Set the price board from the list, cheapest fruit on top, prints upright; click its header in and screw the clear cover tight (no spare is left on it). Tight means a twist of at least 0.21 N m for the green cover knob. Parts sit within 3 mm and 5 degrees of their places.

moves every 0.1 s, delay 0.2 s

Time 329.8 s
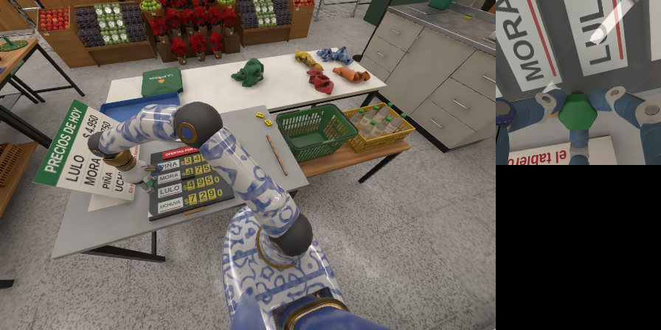C558 R401657320501600498446499416024t500480646i516509646m482511646e476565310

R501498501501553499500
R501498501501553499500
R501498501501553499500m520484487
R502498501501553499500
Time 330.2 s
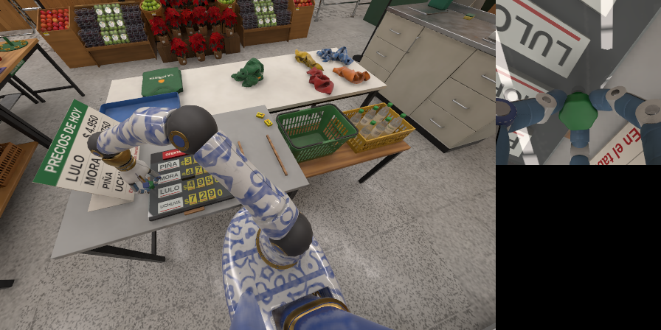C558 R401657320501600498403500477024t500480646i517509646m483512646e474563305

R502498501501553500500
R502498501500553500500
R502498501500553499500
R502498501500553499500i479491488m519484487
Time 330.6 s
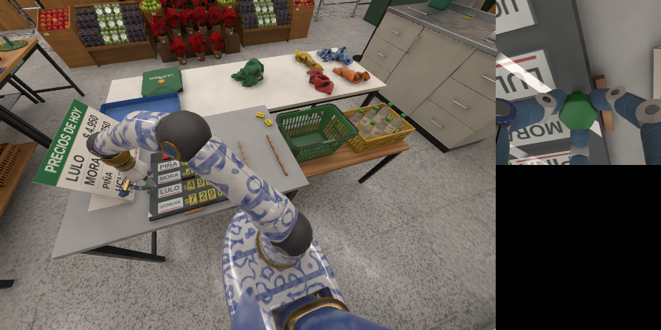C558 R401657320501600498415502552024t500480646i517509646m483511646e473562300

R503498500501553499500
R503498500501553499500
R503498500501553499500
R503498500500553499500
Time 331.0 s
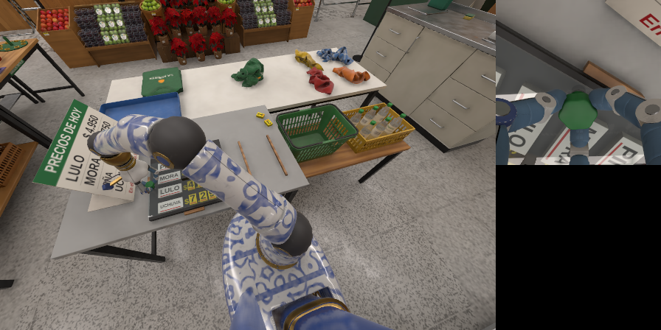C558 R400657320501600498476502597023t500480646i517509646m483511646e471561296

R503498500500553499500
R503498500500553499500
R503498499501553499500
R502498499501553499500
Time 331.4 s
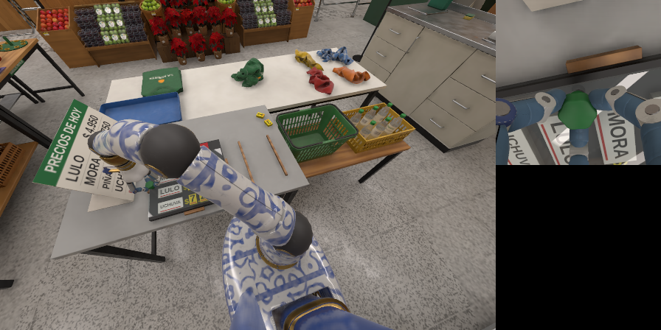C558 R400657320501600497551502586023t500480646i517509646m483510646e469561291

R502498499500553499500t500517492i480492489m519485488
R502498499500550499500
R502498499500532499500
hold
